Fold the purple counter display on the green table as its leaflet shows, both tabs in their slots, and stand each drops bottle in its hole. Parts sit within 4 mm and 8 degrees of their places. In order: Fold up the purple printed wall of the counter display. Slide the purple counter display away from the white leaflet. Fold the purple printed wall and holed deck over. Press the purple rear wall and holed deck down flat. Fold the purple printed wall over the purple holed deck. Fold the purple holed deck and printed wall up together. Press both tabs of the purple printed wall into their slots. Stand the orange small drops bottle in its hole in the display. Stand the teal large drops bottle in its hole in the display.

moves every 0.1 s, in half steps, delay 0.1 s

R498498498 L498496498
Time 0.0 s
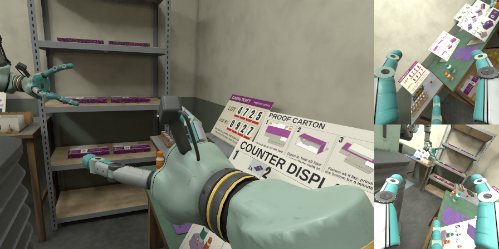C513 R488534329444507582582513555142t500418647i571541647m429541647e473570248 L394521459599507487486523404142t500582647i571459647m429459647e337453437

B500502497
B499507490
L498498498 B499514479
B498521468
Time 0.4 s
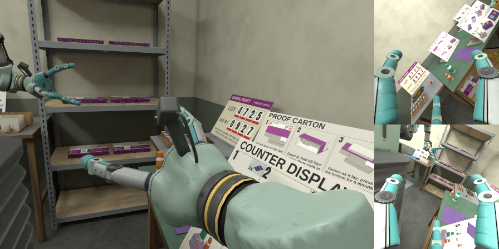C513 R487534327446507584584513553142t500418647i571541647m429541647e470570248 L397521461599507485483523404142t500582647i571459647m429459647e339453441

B498528457
B497535448
B497541440
B497545433
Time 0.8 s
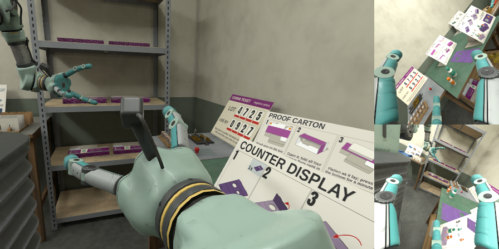C513 R483534325456507590590513543142t500418647i571541647m429541647e459570248 L409521468596507473472523407142t500582647i571459647m429459647e348453453

B498549426
B498552421
B498555418
B498556416
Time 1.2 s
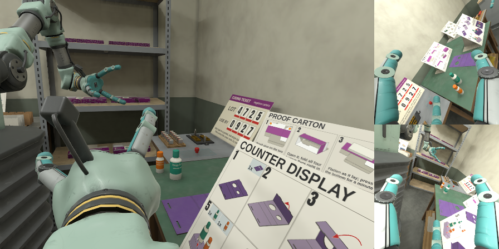C513 R475534323477507597597513522142t500418647i571541647m429541647e436570252 L433521478588507453453523415142t500582647i571459647m429459647e369453475

B498556416
B498555417
B497553420
B497550424
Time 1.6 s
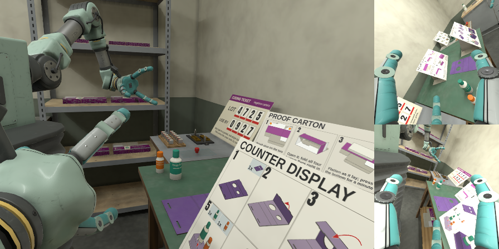C513 R466533322500507600599513499142t500418647i571541647m429541647e411570263 L463521483574507433434523429142t500582647i571459647m429459647e400453495

B497547430
B498543436
B498537444
B498531453
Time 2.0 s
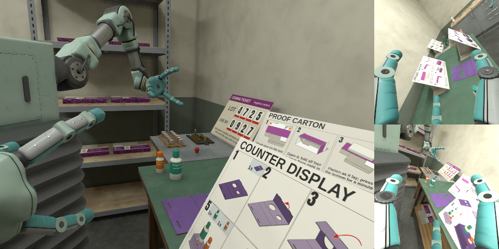C513 R458533323520507598597513479142t500418647i571541647m429541647e392570276 L487521482560507420421523443142t500582647i571459647m429459647e428453506

B498524463
B498518474
B499510485
hold
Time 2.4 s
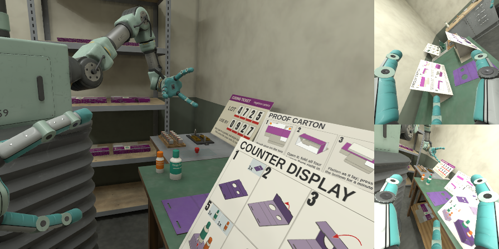C513 R455534324529507595595513470142t500418647i571541647m429541647e382570285 L498521479552507415416523451142t500582647i571459647m429459647e445453509

hold
hold
hold
hold
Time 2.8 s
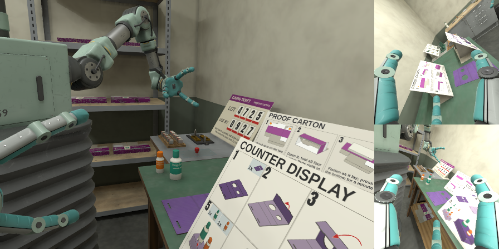C513 R454534323530507595594513470142t500418647i571541647m429541647e382570286 L499521478551507414416523451142t500582647i571459647m429459647e446453509

hold
hold
L497496493499504496500
L496496487498508491500
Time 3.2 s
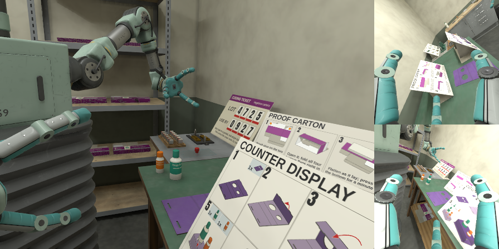C513 R454534324530507595594513470142t500418647i571541647m429541647e382570286 L499521479551507414416523451142t500582647i571459647m429459647e446453509

R496498497 L495496483494512487500
L496496479493516482500
L497496473492522476500
L498496465489526470500e495556538
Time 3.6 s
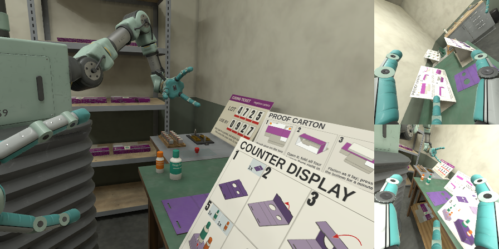C513 R454534324530507595594513470142t500418647i571541647m429541647e382570286 L498521476545500411414528457142t500582647i571459647m429459647e446457512

L497494461488530463500e496568542
L498492455488534457500e500578543
L499490451487536451500e509584538
L500488445486536445500e516592533
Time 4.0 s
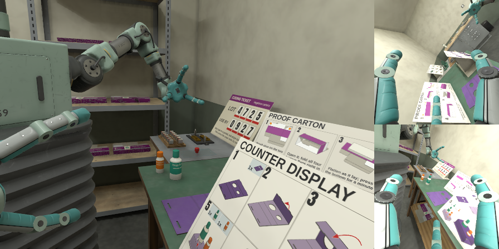C513 R454533324530507595594513470142t500418647i571541647m429541647e382570286 L498520469526485404416545471142t500582647i571459647m429459647e445467519

L503486442485536438500e524596527
L503482440486536434500e533600518
L505486442489538437500e541598510
L503500448497538449500e542592502
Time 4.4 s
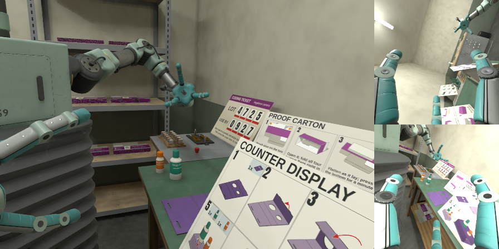C513 R454534324530507595594513470142t500418647i571541647m429541647e382570286 L498517458496473404433572482142t500582647i571459647m429459647e448484524

L502518454506538465500e546586494
L506530456515538474500e552576485
L512534455522534480500e557568480
L523532451526532478500e563558469
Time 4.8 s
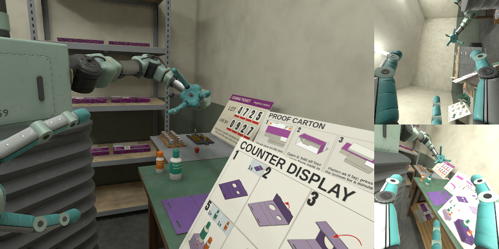C513 R454534324530507595594513470142t500418647i571541647m429541647e382570286 L498521450468480407449586500142t500582647i571459647m429459647e456499524

L531526451531526477500
L540520448533522477500
L546512449533518476500
Re500498500 L550504450533514476500e566514451
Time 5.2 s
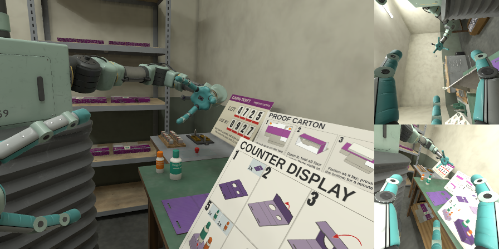C513 R454534324530507595594513470142t500418647i571541647m429541647e382570286 L504527442452502412462590523142t500582647i571459647m429459647e467508518

L553496455533508476500e564502451
L555488455533504476500e558490452
L557480457533502474500e556486451
L552476463529498477500e549482454
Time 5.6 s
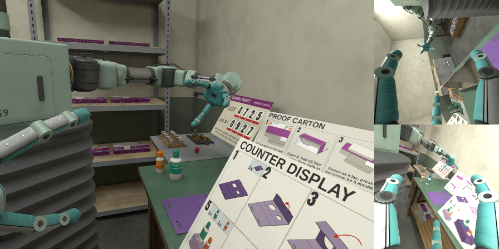C513 R454534324530507595594513470142t500418647i571541647m429541647e382570286 L514527434449526418477588542142t500582647i571459647m429459647e477509510

Re502496498 L547474468526496478500e540476459
L542472473522494482500
L534472480519494485500
L527474485514494488500
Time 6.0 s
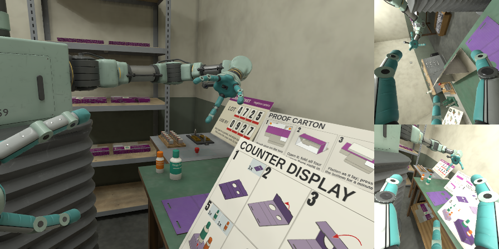C513 R454534324530507595594513470142t500418647i571541647m429541647e382569286 L524523429456546423487582556142t500582647i571459647m429459647e485505502

L521480488510496490500
L512486492507498493500
hold
L498494498
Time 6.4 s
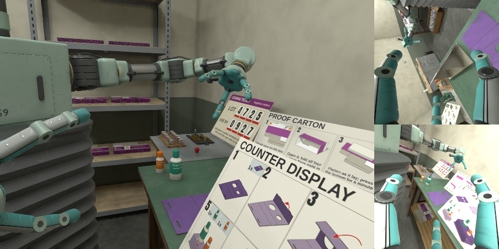C513 R454534324530507595594513470142t500418647i571541647m429541647e382569286 L527521427459552425490579560142t500582647i571459647m429459647e487503500

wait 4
L494494499
L492494497
hold
hold
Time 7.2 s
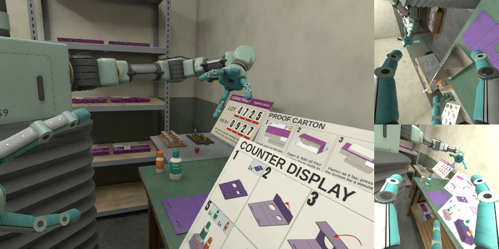C513 R454534324530507595594513470142t500418647i571541647m429541647e382569286 L527521427459552425490579560142t500582647i571459647m429459647e487503500

L496496499
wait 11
Rt500502500i495497501m505497501
Rt500519506i480489506m520489506
Rt500531508i479488506m521488506
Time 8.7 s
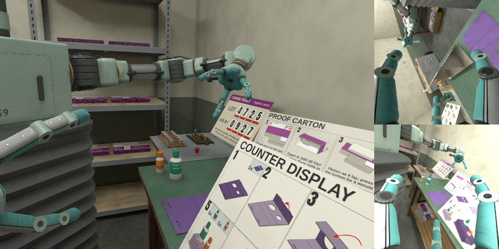C513 R454534324530507595594513470142t500420647i568539648m432539648e382569286 L527521427459552425490579560142t500582647i571459647m429459647e487503500

Rt500531506i479488504m521488504
Rt500531502i479488501m521488501
Rt500531499i479488500m521488500
Rt500531496i479488498m521488498
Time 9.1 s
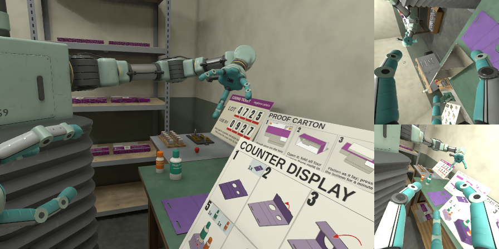C513 R454534324530507595594513470065t500465654i538522653m462522653e382569286 L527521427459552425490579560142t500582647i571459647m429459647e487503500

Rt500529492i480488496m520488496
Rt500520491i480488494m520488494
Rt500511494i481489493m519489493
Ri483490493m517490493
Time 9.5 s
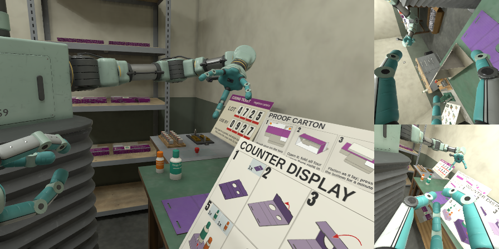C513 R454534324530507595594513470014t500493646i516509648m484509648e382569286 L527521427459552425490579560142t500582647i571459647m429459647e487503500

Ri487493494m513493494
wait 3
R494496499
hold
R494496499
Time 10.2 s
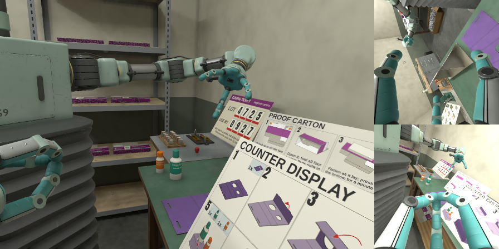C513 R454534324530507595594513470000t500494645i507504645m493504645e382569286 L527521427459552425490579560142t500582647i571459647m429459647e487503500

hold
hold
R502506513496500501500 L500508498504498499500t500492500i493504500m507504500
R509518528489498504500 L507522497509498498500t500488500i489506500m511506500
R524538557480498507500 L517546495517498495500t500489500i490506500m510506500
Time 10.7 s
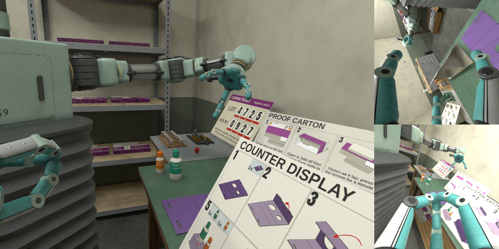C513 R454534324530508595594513469000t500494645i507504645m493504645e381569286 L527521427460552425490579560142t500580647i569460647m431460647e487503500

R536554580470496509500e540500513 L527568495526496493500t500492500i491505500m509505500
R547568600462496509500e553498520 L534588492534496490500t500494500i490506500m510506500
R551572609454494506500e563492520 L538600491539496489500t500495500i490506500m510506500
R550576613449494499500e569488525 L539606489541498485500t500494500i491506500m509505500
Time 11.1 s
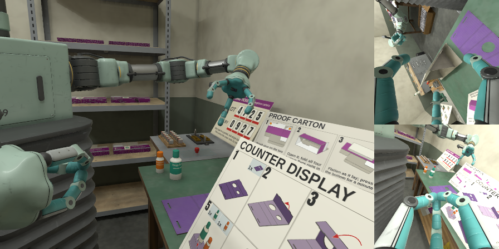C513 R460543336527524593594513470000t500494645i507504645m493504645e387569288 L531532426463563432491571570114t500567647i556468647m444468647e490503496

R550576613447494492500e572486527 L541608489542500483500t500493500i490506500m510506500
R550578615446492486500e577486534 L541610489542502481500t500492500i490506500m510506500
R551580619444490482500e582484541 L543612489542504479500t500492500i490505499m510506499e537508433
R551580619443488475500e583472537 L543612488542508479500t500492500i490506494m510506494
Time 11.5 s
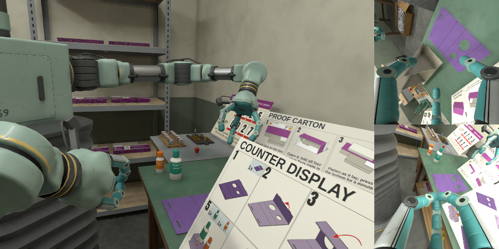C513 R470558356524551583596501471000t500494645i507504645m493504645e399567293 L539552425469581450496552586090t500558647i544475647m456475647e495505488

R552578617445486470500e586452528 L543610488543510477500t500491500i489506490m510506490
R548578615445482466500e590432520 L541608487541512475500t500492499i490506487m510506487
R549578613448480462500e597420528 L539606489539512475500t500489494i497502494m504502494
R545576610450476462500e598418542 L534598490535514476500t500488490i498501495m503501495
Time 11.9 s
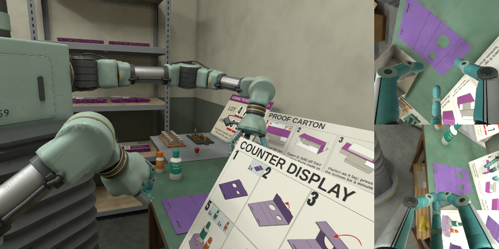C513 R479573377528572564596477483000t500494645i507504645m493504645e414561298 L548573424479594474507528596062t500548647i530483637m470483637e501507477

R543570599456476463500e593422556 L530586491530514479500t500488489
R531554577465478471500e574438552 L523564494523510484500t500491495i496502498m504502498
R521536551477486480500e549462544 L513540496514506488500t500490500i487507494m512507494
R510516524488492490500 L505518497507504493500t500502501i500499500m499500500
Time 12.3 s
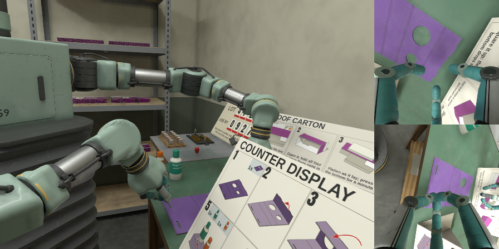C513 R488586394536580547590456506000t500494645i507504645m493504645e430547306 L554590423489599493517508598048t500533636i528484633m473484633e504512466

R502504511 L498504498503502496500t500501496i503498501
hold
Lt500500497
hold
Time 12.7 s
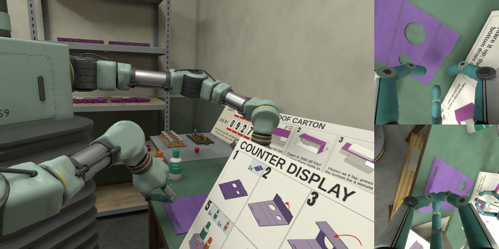C513 R489588397538581544587452512000t500494645i507504645m493504645e433545310 L556592422492600497519505598046t500532633i526484632m473485632e505513464

hold
L496496499
R496506499 L496500499
R496524501e500502500 L496510501
R498540502500500498500e498506502 L497528504
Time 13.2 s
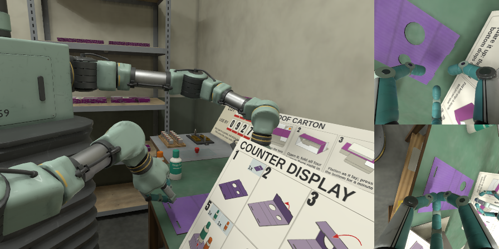C513 R489589398538581544587452512000t500494645i507504645m493504645e433545310 L556593423492600497518505598048t500532633i527484632m472484632e505513464

R500546502 L499546504
R500540502 L499552504
R498530502 L497550504
R496522499 L494536501
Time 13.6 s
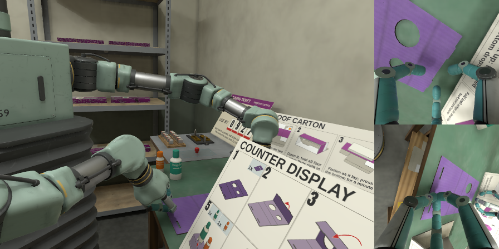C513 R490598398539581544587452512000t500494645i507504645m493504645e432548310 L556602423492600497518505598048t500532633i527484632m472484632e505519462

R496518499 L494522501
R496518499 L492510499
R496518499 L488502498
R498512500 L485500495
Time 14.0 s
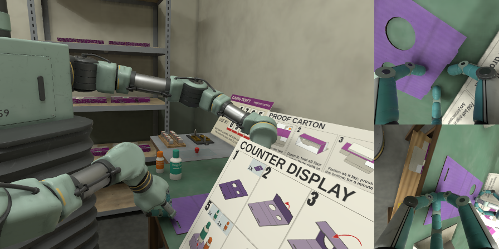C513 R489601398539581544587452512000t500494645i507504645m493504645e432549311 L556605423492600497518505598047t500532633i527484632m472484632e504521461

R498506500m507496496 L483500495
Rm511492493 L485500495
Rm514490490 L485500495m500499501
Rm514490491 L487496496
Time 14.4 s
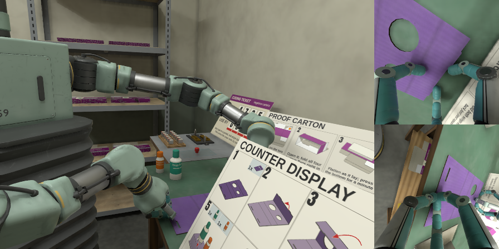C513 R489602398539581545587451512000t500494645i507504645m494504644e431550311 L554605423493600497518505598048t500532632i527484632m472484632e504520463

Rm508494495 L489492496499500506500
Rm506496497 L489486496499500508500
Rm505496497 L487480496499498508500m501499500
Rm505496497 L485476493499498506500t500498499
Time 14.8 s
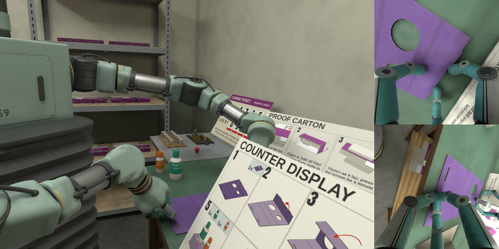C513 R489602398539581545587452512000t500494645i507504645m495504644e431550311 L553604423490599496519505598049t500534633i527484632m471485633e504520463

L483476495
Rt500503499 L483480493m502498499
Rt500505499 Lt500496498
R502504500500500500500t500507498 Lt500495498m503497499
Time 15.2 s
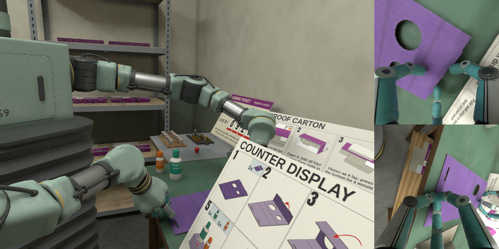C513 R489601398539581545587452512000t500494645i507504645m495504644e431550311 L552601423489599496518506598050t500535633i527484632m471486633e504518464

Rt500508498
Rt500509497m505496497 Lt500494498m504496500
Rt500509495 Lt500494499
Li492505504
Rt500508494
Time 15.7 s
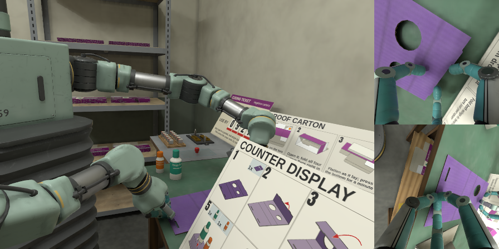C513 R489602398538581545587452512000t500495646i507505645m494505645e431550311 L552600423489599496518506598049t500534633i527484633m471485633e504518464

R504504501t500507494m506494496
Rm505495496 Li499501504
Rt500507495m509491494 Li502499504
Rt500508496m513488491 Li503498505
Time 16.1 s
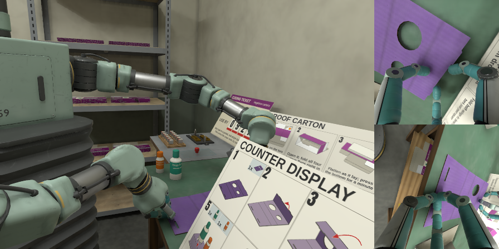C513 R489602398538581545587452512000t500494644i507504645m494505644e431550311 L552600423489599496518506598044t500533634i520488637m471484633e504518464

Rt500509497m513487490
Rt500510497
Rt500509498m507493495
Rt500504499m505496496
